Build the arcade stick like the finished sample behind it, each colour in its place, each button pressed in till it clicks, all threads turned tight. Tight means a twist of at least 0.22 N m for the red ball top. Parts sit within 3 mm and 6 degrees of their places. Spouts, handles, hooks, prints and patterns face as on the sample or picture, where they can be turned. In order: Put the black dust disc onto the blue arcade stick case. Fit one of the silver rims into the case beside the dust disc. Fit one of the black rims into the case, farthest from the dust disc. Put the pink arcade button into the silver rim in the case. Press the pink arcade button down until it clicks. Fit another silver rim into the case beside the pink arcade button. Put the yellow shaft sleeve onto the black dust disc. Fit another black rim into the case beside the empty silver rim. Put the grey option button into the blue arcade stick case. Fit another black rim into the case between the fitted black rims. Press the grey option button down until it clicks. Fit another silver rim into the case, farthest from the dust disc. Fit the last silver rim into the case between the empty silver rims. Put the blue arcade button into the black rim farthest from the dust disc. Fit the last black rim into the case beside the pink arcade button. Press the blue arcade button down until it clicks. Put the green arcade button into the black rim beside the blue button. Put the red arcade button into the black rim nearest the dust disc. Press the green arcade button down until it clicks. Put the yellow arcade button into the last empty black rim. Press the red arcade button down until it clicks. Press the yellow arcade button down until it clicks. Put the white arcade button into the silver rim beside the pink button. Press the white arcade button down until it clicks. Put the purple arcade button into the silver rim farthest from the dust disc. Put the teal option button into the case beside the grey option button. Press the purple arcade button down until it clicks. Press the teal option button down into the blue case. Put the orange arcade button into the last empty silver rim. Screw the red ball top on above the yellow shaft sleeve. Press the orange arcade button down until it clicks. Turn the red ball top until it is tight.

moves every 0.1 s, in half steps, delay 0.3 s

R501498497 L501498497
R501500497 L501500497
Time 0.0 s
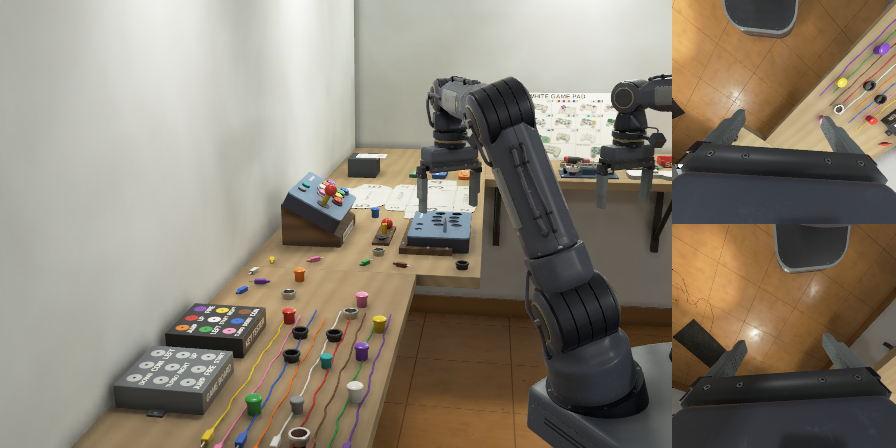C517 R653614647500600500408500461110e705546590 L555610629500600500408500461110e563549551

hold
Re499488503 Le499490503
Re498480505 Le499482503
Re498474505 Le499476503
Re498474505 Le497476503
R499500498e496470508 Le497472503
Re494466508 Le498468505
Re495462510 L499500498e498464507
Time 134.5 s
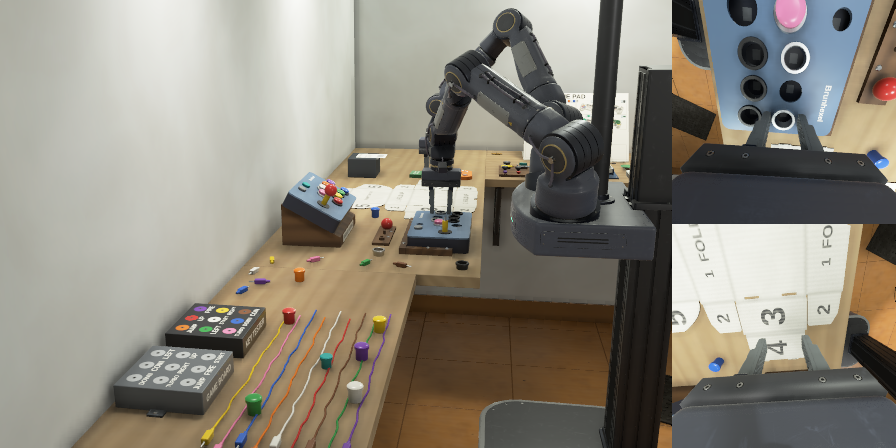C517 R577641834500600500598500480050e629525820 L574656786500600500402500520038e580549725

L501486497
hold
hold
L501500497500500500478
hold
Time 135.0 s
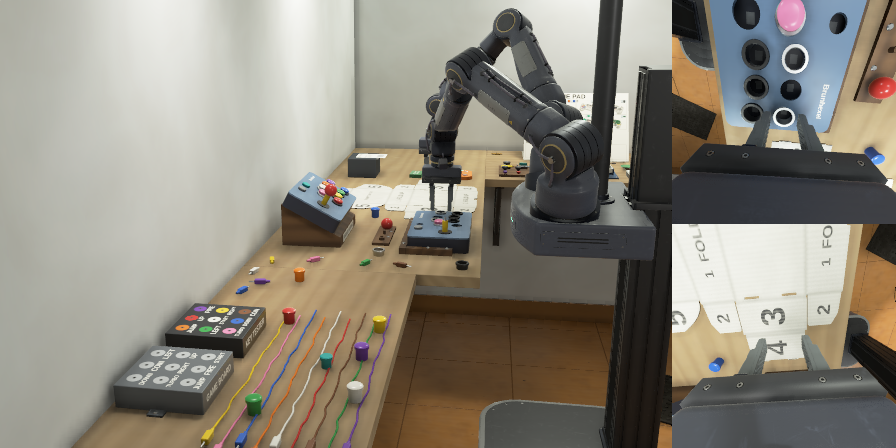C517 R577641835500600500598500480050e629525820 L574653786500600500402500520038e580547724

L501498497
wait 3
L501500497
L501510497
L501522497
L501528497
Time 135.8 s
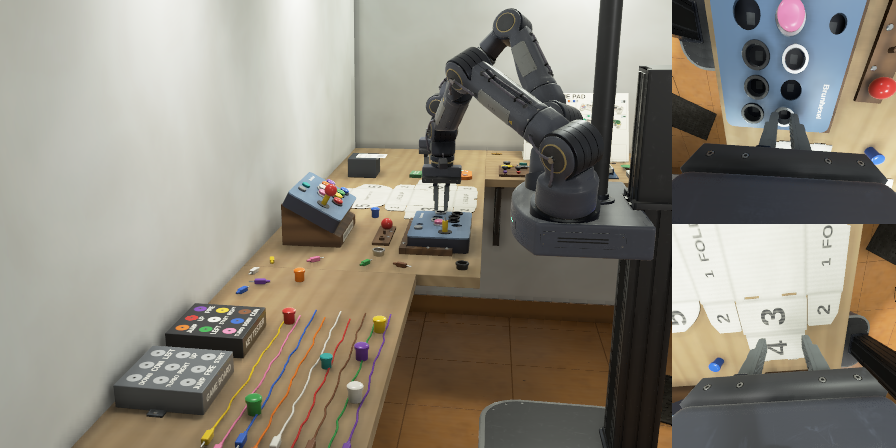C517 R577641835500600500598500480050e629525820 L574653786500600500402500520016e580547724

L501532497
L501532497
hold
hold
hold
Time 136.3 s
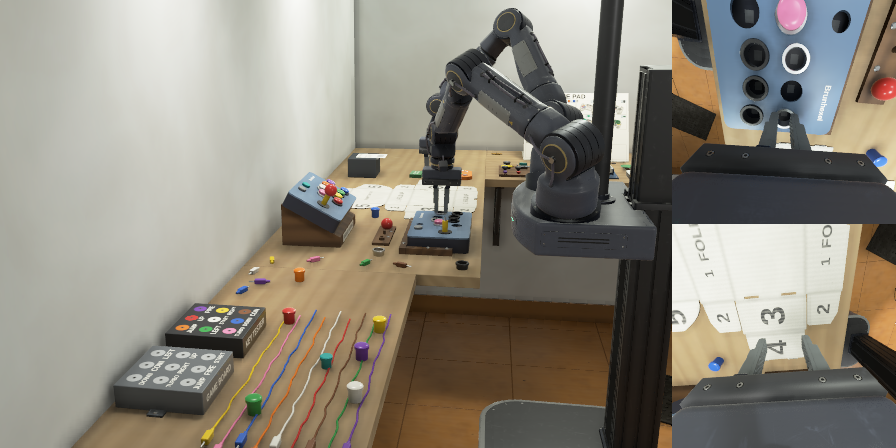C517 R577641834500600500598500480050e629525820 L574655786500600500402500520016e580548724

R486498496500500500496 L501518497
R469500490 L499502496
R443504482 L495478491
R423508474501500502500 L487456481500500500535
R409512468 L471454459
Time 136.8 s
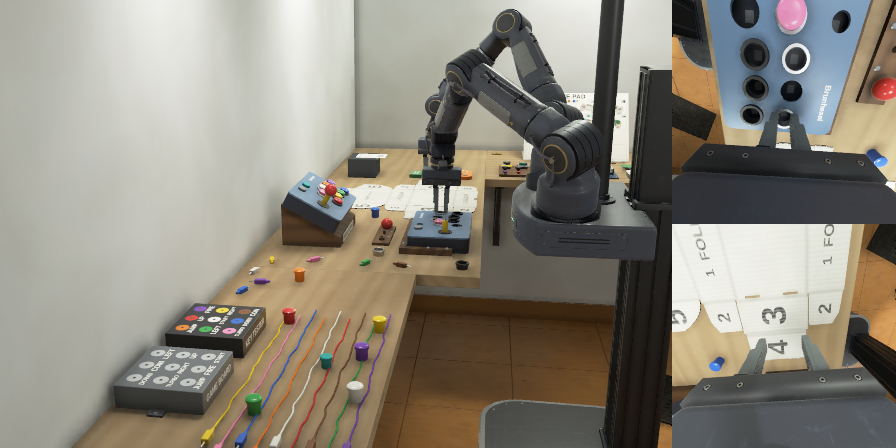C517 R575641834500600500598500480050e628526820 L574655786500600500402500520016e580549724

R400518467 L453470436e468472443
R397524466 L438488420
R397530466 L430494412
R405532469 L429498410
R412532473 L428502408
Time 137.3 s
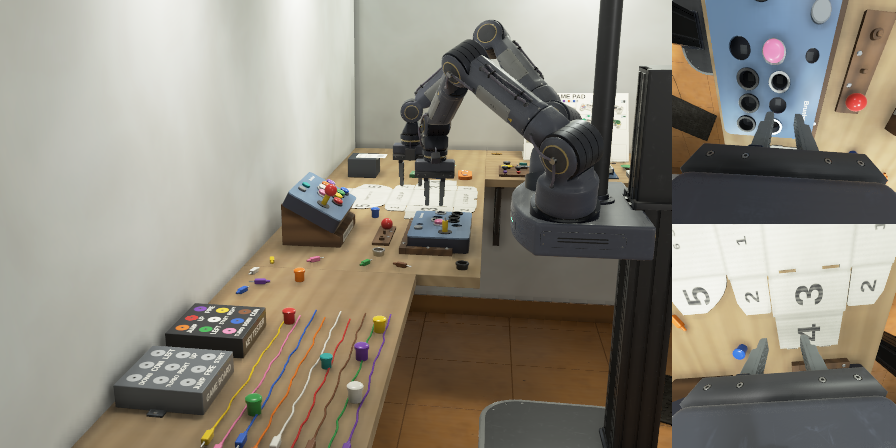C517 R553645828500600500598500480046e614533820 L566647777500600500402500520036e577542716

R431528477 L428506406
R450520483 L428510408
R471512489 L428514408
R487504494 L431516412
R497500497 L431520412
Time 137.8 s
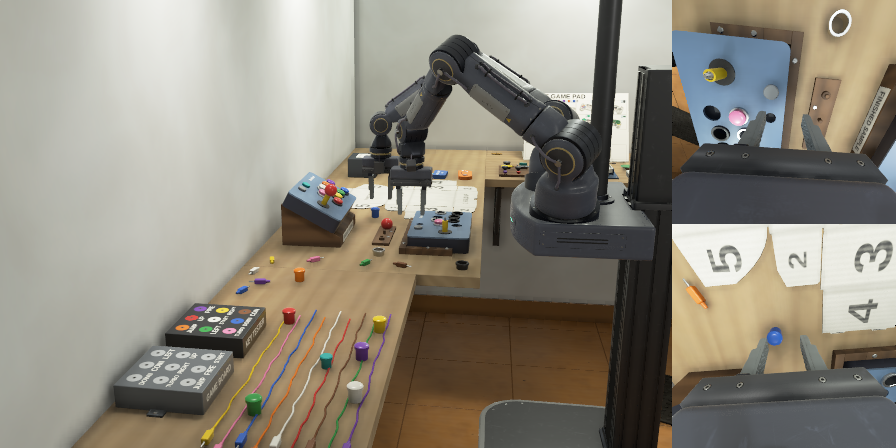C517 R531653821500600500598500480046e595547817 L547648754500600500402500520051e568539699

L436520418
L450518435
L462514452
L477508470501500502500
L490504484
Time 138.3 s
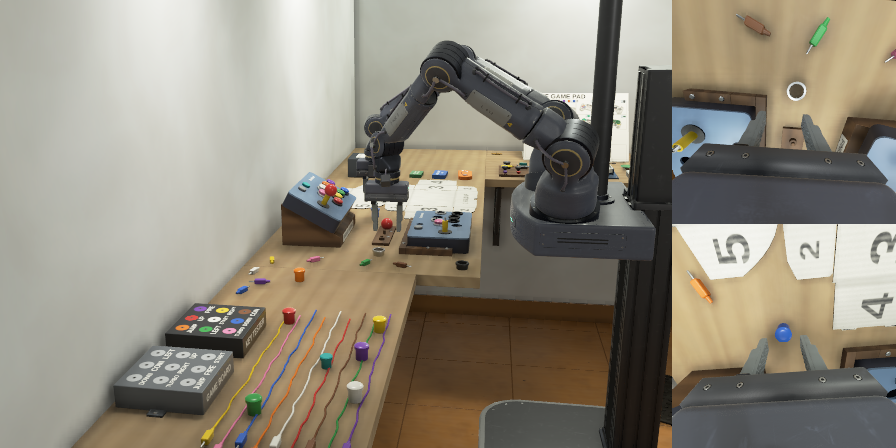C517 R528654820500600500598500480046e592550816 L529653732500600500402500520051e560541683

L498500494
hold
hold
hold
hold
hold
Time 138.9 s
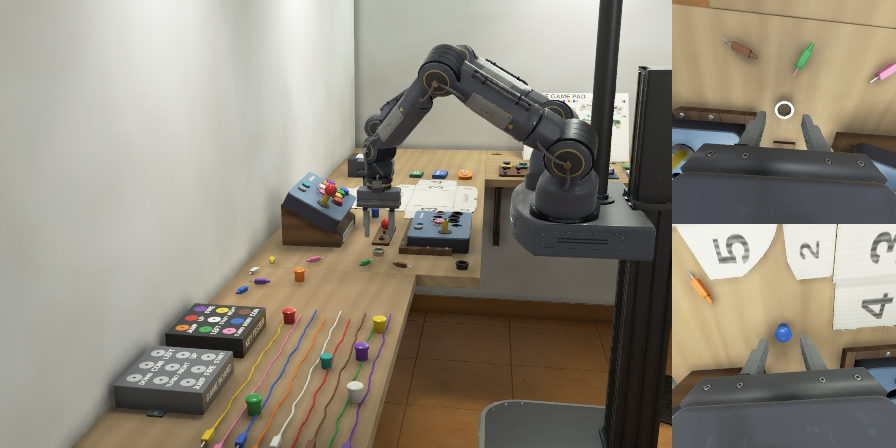C517 R528654820500600500598500480046e592550816 L525655727500600500402500520051e558543679

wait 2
R502510499 L503512501
R500520500 L503526501
R500530500 L500540500
R502532499 L500544500
R502524499500500500500 L502532499
R502514499 L502516499
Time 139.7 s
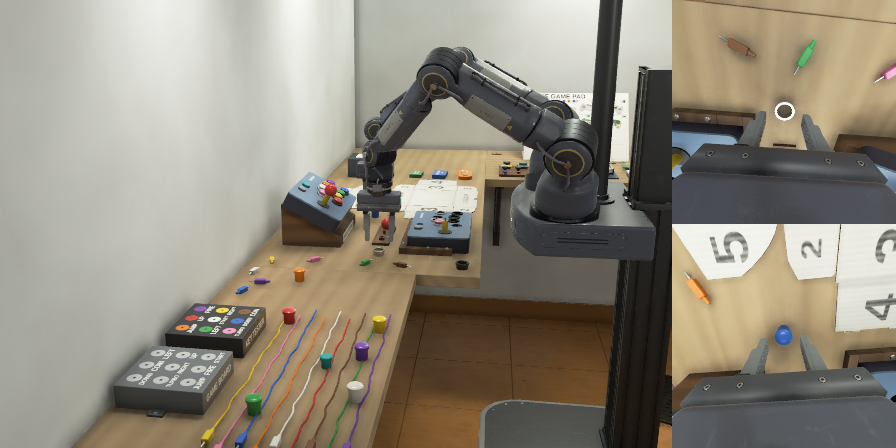C517 R527657820500600500598500480046e592552816 L525658727500600500402500520051e558545680

L501506497
hold
hold
R502498499500500500460 L502498499500500500460
R502498499500500500460 L502498499500500500460
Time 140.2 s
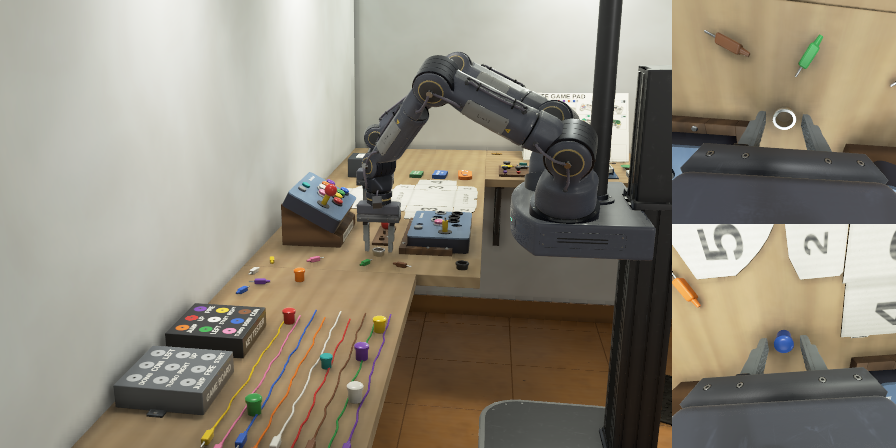C517 R527662820500600500598500480046e590555817 L525665727500600500402500520051e555549682

R501498497500500500460 L502498499500500500460
R501498497
R501498497500500500460 L502498499500500500460
R502498499500500500471 L502498499500500500466
hold
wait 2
